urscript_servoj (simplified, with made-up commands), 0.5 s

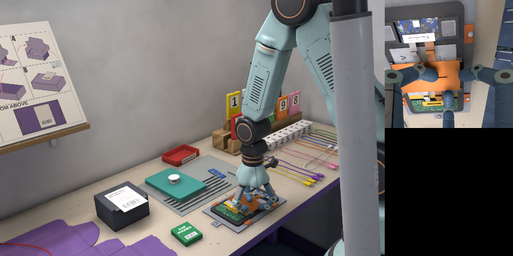R joints 0 17 139 0 15 -144, 292 -4 817, 0 0 -100, -81 59 0, 35, tips 0 -26 131, 22 12 133, -22 12 132. Torso joints 230. Base. Camera -254 700 1426, 69 -62 -37, -68 -73 -5
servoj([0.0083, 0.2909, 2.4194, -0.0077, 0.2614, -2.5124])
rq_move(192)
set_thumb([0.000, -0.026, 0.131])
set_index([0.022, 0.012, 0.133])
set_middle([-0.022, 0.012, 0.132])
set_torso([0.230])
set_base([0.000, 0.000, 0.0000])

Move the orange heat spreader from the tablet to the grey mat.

servoj([0.0096, 0.2545, 2.4175, -0.0026, 0.3020, -2.5181])
rq_move(220)
set_thumb([0.000, -0.023, 0.131])
set_index([0.016, 0.010, 0.130])
set_middle([-0.017, 0.010, 0.130])
